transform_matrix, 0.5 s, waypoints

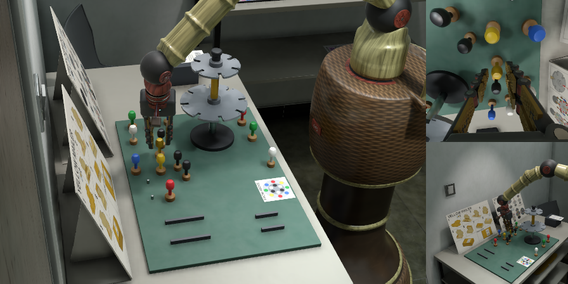R 710 28 81, -8 -25 -97, 97 -26 -1, 34. Base. Camera 1054 1434 1146, -27 -76 -60, -95 31 4
matrix: 0.249 0.965 -0.078 0.710 0.934 -0.261 -0.246 0.028 -0.258 -0.011 -0.966 0.081; gripper: 0.034
base: 0.000 0.000 0.000

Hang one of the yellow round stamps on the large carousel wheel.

matrix: 0.258 0.963 -0.075 0.710 0.930 -0.269 -0.251 0.028 -0.262 -0.005 -0.965 0.081; gripper: 0.018
